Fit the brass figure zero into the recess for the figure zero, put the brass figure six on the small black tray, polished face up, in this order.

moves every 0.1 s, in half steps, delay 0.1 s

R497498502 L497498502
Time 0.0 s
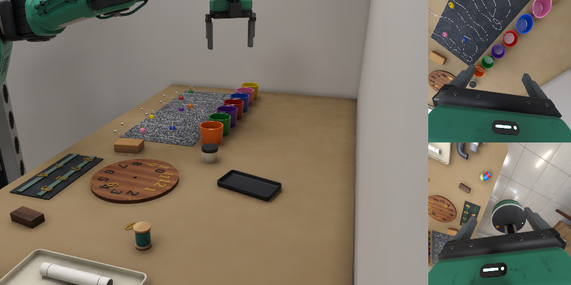C524 R357533413500600500403500474110e265493423 L512549538500600500597500525110e442504480

L493500493500502500500
L489504479502504499494
L479510456506508498500
L472516437508512497496
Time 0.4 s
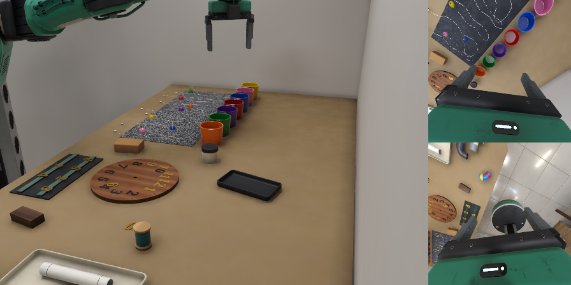C524 R357533413500600500403500474110e265493423 L510550535500600501597500523104e441505478

L465520420508516497500
R498498501 L461524409511518498495
L459526407511518498500
L458526406511518498496
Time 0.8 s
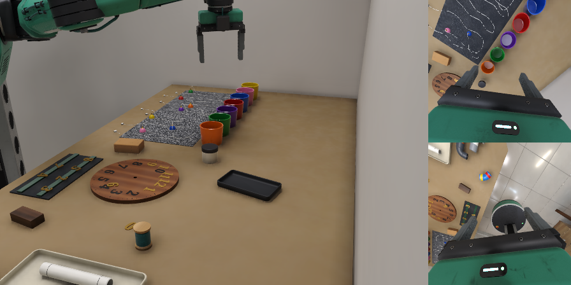C524 R357533413500600500403500474110e265493423 L503555518502600508599497511095e428511466

L458526406511518498500
L458526406511518498495
L458526406511518498500
L458526406511520498496
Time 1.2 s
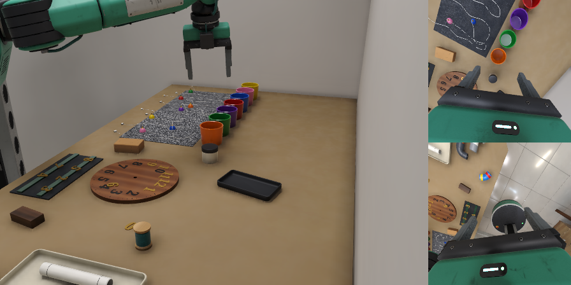C524 R357533413500600500403500474110e265493423 L495561498506599516600495498086e410519455

L458526406511520498500
L458526406511518498495
L459524407511518498500
L458526406511518498496
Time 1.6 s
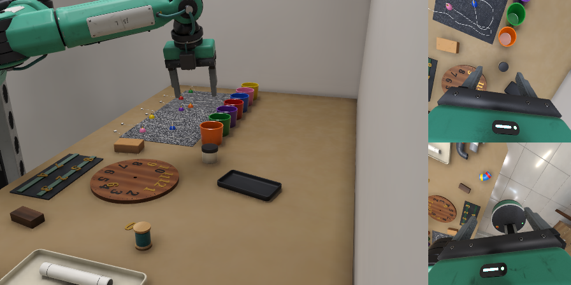C524 R357533413500600500403500474110e265493423 L486567478510597523598494483077e393527450

L458526406511518498500
L458526406511518498495
L458526406511518498500
L458526406511518498496
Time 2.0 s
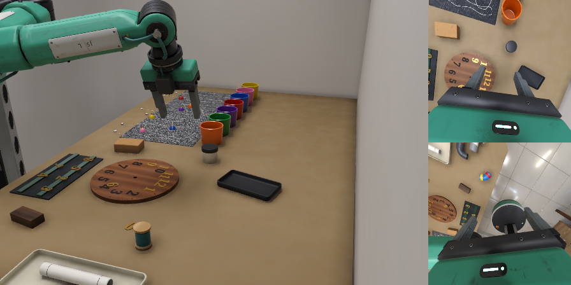C524 R357533413500600500403500474110e265493423 L478573457515594529595494470068e380533448

L458526406511518498500
L461526406511518498495
L461526406511520498500
L459526407511520498497
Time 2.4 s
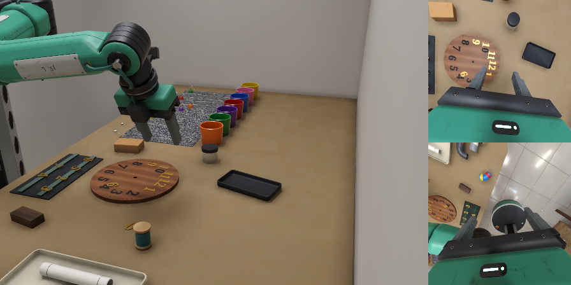C524 R357533413500600500403500474110e265493423 L470579437521591535590496457059e372538449

L462530411511518498500
L466538417511518498500
L470546431509516499500
L477552446506514498500
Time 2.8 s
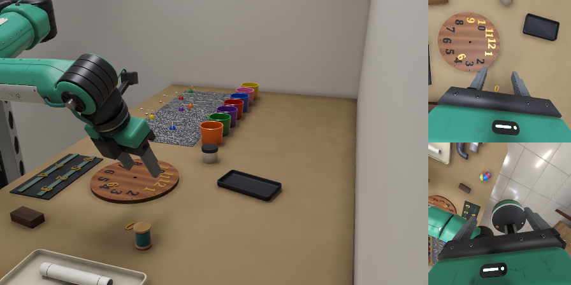C524 R357533413500600500403500474110e265493423 L462586418527588539583499445056e371542449

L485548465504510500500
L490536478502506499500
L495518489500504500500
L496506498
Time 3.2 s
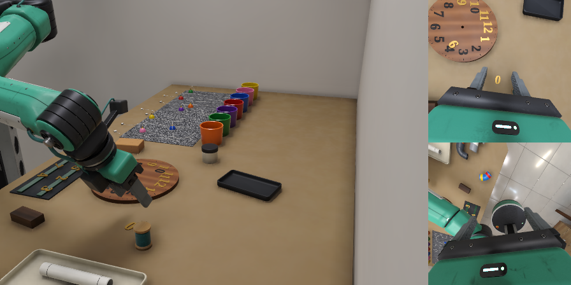C524 R357533413500600500403500474110e265493423 L459596410530586540580500440056e373546450

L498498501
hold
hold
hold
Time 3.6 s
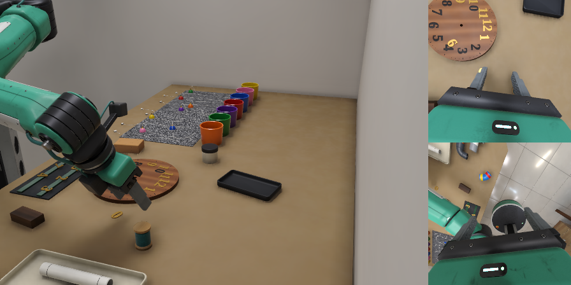C524 R357533413500600500403500474110e265493423 L459596410530587540579500439056e373546450

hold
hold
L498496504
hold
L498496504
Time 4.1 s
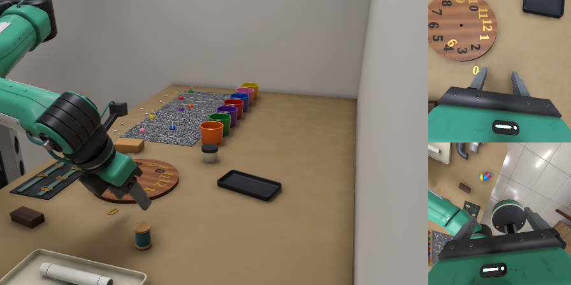C524 R357533413500600500403500474110e265493423 L459596410530587539579500439056e373546450

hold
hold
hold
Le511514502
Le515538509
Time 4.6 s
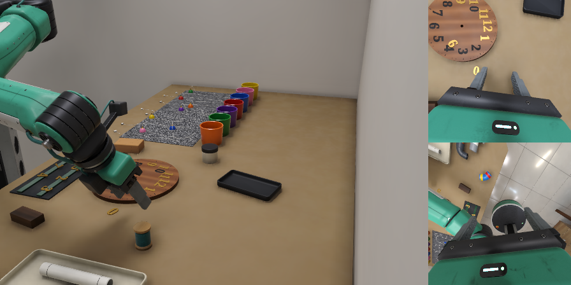C524 R357533413500600500403500474110e265493423 L459596410530587539579500439056e372546450

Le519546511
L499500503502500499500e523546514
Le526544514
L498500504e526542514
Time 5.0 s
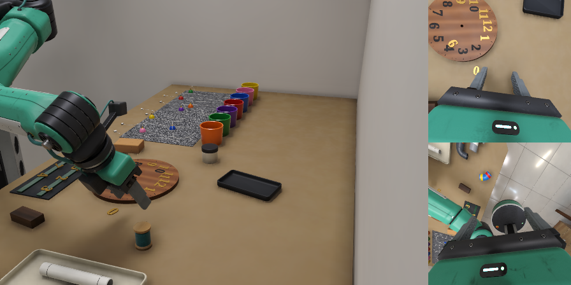C524 R357533413500600500403500474110e265493423 L459595410531587540579500439056e375555452

Le529540515
L493500507e518534513
L484502515e495526510
L475504523
